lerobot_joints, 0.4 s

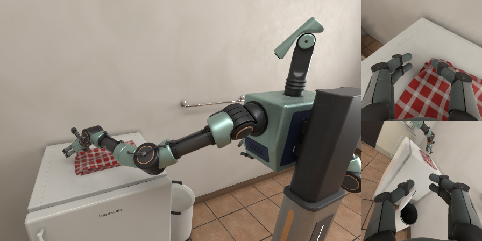R joints -41 9 140 86 -66 -32, 277 -32 923, 32 94 -12, 70 -15 70, 30, tips 0 -24 145, 12 23 147, -12 23 146. L joints 28 56 55 45 -42 97, 610 770 912, 69 41 -60, 54 -84 6, 40, tips 0 29 145, 12 -28 147, -12 -27 147. Torso joints 642. Camera -395 687 1419, 83 -43 -35, -44 -90 4
{"right_j1.pos": -40.6, "right_j2.pos": 9.3, "right_j3.pos": 140.0, "right_j4.pos": 85.6, "right_j5.pos": -65.6, "right_j6.pos": -32.1, "right_grip.pos": 24, "right_thumb_x.pos": 0.0, "right_thumb_y.pos": -24.1, "right_thumb_z.pos": 145.5, "right_index_x.pos": 11.5, "right_index_y.pos": 23.2, "right_index_z.pos": 146.7, "right_middle_x.pos": -11.5, "right_middle_y.pos": 23.0, "right_middle_z.pos": 146.3, "left_j1.pos": 27.7, "left_j2.pos": 55.7, "left_j3.pos": 54.7, "left_j4.pos": 45.1, "left_j5.pos": -41.7, "left_j6.pos": 97.0, "left_grip.pos": 31, "left_thumb_x.pos": 0.0, "left_thumb_y.pos": 29.2, "left_thumb_z.pos": 145.3, "left_index_x.pos": 11.5, "left_index_y.pos": -27.8, "left_index_z.pos": 146.6, "left_middle_x.pos": -11.5, "left_middle_y.pos": -27.4, "left_middle_z.pos": 146.7, "t1.pos": 641.5}

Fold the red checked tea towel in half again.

{"right_j1.pos": -40.6, "right_j2.pos": 9.3, "right_j3.pos": 140.0, "right_j4.pos": 85.6, "right_j5.pos": -65.7, "right_j6.pos": -32.1, "right_grip.pos": 24, "right_thumb_x.pos": 0.0, "right_thumb_y.pos": -24.3, "right_thumb_z.pos": 145.9, "right_index_x.pos": 11.5, "right_index_y.pos": 24.0, "right_index_z.pos": 145.9, "right_middle_x.pos": -11.5, "right_middle_y.pos": 22.5, "right_middle_z.pos": 146.3, "left_j1.pos": 30.0, "left_j2.pos": 53.7, "left_j3.pos": 50.2, "left_j4.pos": 51.7, "left_j5.pos": -40.5, "left_j6.pos": 85.6, "left_grip.pos": 32, "left_thumb_x.pos": 0.0, "left_thumb_y.pos": 28.6, "left_thumb_z.pos": 145.1, "left_index_x.pos": 11.5, "left_index_y.pos": -28.3, "left_index_z.pos": 146.8, "left_middle_x.pos": -11.5, "left_middle_y.pos": -27.9, "left_middle_z.pos": 146.9, "t1.pos": 641.5}
